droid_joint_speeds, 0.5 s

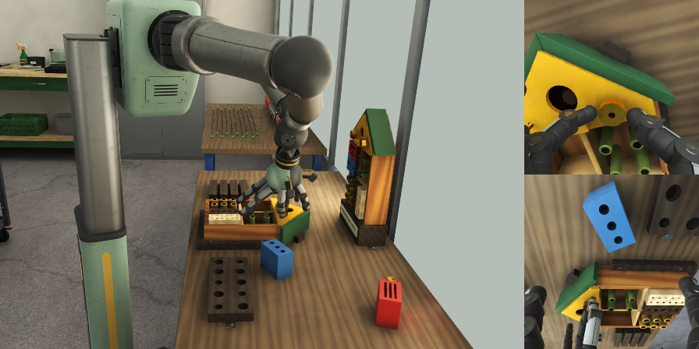R joints 92 79 -123 138 -51 -15 -28, 313 -251 182, 7 30 -95, -97 23 0, 126, tips 0 -75 145, 23 103 129, 0 74 147, -23 103 129. L joints 83 -12 -119 82 -65 -5 -125, 410 -105 100, 4 4 -100, -65 -76 -6, 28, tips 0 24 145, 23 -86 141, 0 -22 147, -23 -89 140. Torso joints 902. Base. Camera -209 -1212 659, 41 85 -33, 90 -43 4

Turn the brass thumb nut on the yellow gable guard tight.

[0.00, 0.00, 0.00, 0.00, 0.00, 0.00, 0.00, 0.00, 0.000, 0.000, 0.000, 0.000, 0.000, 0.000, 0.000, 0.000, 0.000, 0.000, 0.000, 0.000, -0.22, 0.09, 0.32, -0.15, -0.29, -0.12, 1.90, 0.76, 0.000, 0.000, 0.000, 0.000, -0.033, -0.022, 0.000, 0.000, 0.000, 0.000, -0.017, -0.013, -0.001, 0.000, 0.000, 0.000]
